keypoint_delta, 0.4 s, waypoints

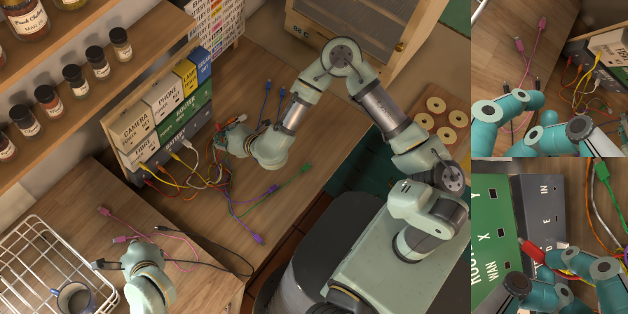R -11 1173 664, -54 63 56, 2 67 -74, 13, tips 0 27 99, 8 0 144, -9 1 144. L -198 1035 289, -28 77 58, -34 -64 69, 21, tips 0 -28 101, 12 -7 146, -11 -7 146. Base. Camera 1333, 2 89 45, 100 -2 0

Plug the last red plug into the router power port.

R490491510457503446463485466t500500500i487499493m514497492 L500500500501503497498497503t500501498i501499499m500500500 B500500500
